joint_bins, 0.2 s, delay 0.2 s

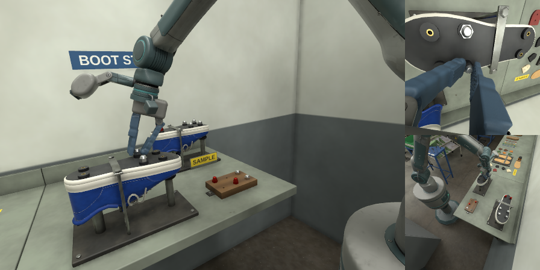R joints -16 28 95 18 44 33, 612 220 189, 16 27 -95, 46 83 32, 15. Torso joints 135. Camera 88 420 353, 74 -63 -25, -66 -75 -7

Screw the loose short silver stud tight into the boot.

119 127 130 88 123 231 26 128
